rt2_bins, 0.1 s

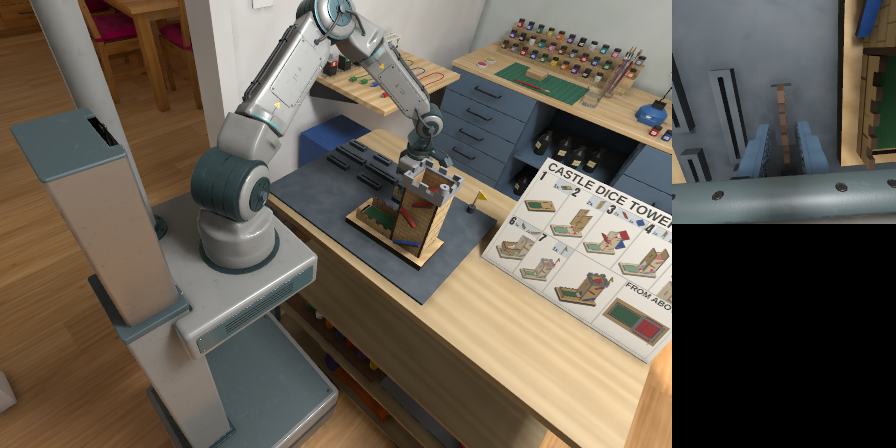R 586 -51 71, 0 0 -100, -100 -9 0, 26. Base. Camera -187 -489 754, 52 48 -71, 73 -67 9

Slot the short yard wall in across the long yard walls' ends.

0 128 128 124 128 128 128 195 128 128 128
